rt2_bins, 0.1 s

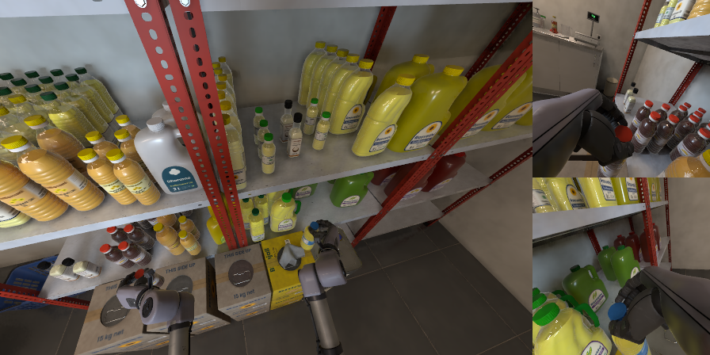R 513 -296 960, 76 21 -62, 26 -97 0, 28, tips 15 25 124, 22 68 125, 5 68 125, -12 43 55, -28 41 50. L 511 382 923, 78 15 -61, 18 -98 0, 26, tips 16 -26 124, 22 -66 125, 5 -67 125, -12 -43 56, -28 -40 50. Base. Camera 236 -19 1632, 65 -16 -74, -24 -97 0

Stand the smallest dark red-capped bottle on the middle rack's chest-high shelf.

0 128 128 128 128 128 128 220 128 128 128 128 128 128 128 128 128 128 128 128 128 128 128 128 128 128 128 128 128 226 128 128 128 128 128 128 128 128 128 128 128 128 128 128 128 127 127 128
